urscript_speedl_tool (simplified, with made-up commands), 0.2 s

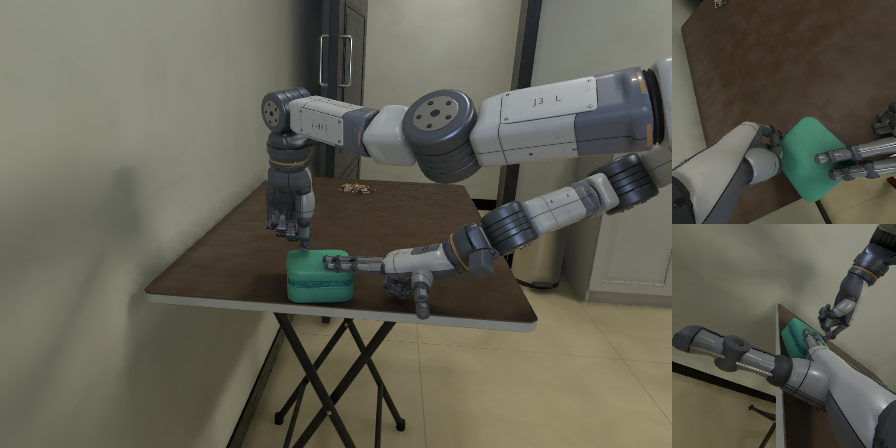R 89 364 710, -27 96 9, -90 -28 33, 96, tips 122 2 32, 26 156 77, 3 167 80, -9 32 68, -27 32 60. L -54 289 776, -3 90 -43, -4 -44 -90, 0, tips 27 -83 89, 22 -101 124, 5 -34 77, -9 -33 67, -19 -35 61. Camera 348, 1 30 96, 100 -3 0

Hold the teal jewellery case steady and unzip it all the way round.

right: speedl(in_tool([0.000, 0.000, 0.000, 0.00, 0.00, 0.00]), a=5)
right: rq_move(1)
right: set_thumb([0.000, 0.000, 0.000])
right: set_index([0.000, 0.000, 0.000])
right: set_middle([0.000, 0.000, 0.000])
right: set_ring([0.000, 0.000, 0.000])
right: set_little([0.000, 0.000, 0.000])
left: speedl(in_tool([-0.036, 0.015, 0.015, 0.18, 0.15, -0.25]), a=5)
left: rq_move(255)
left: set_thumb([0.000, 0.000, 0.000])
left: set_index([0.000, 0.000, 0.000])
left: set_middle([0.000, 0.000, 0.000])
left: set_ring([0.000, 0.000, 0.000])
left: set_little([0.000, 0.000, 0.000])
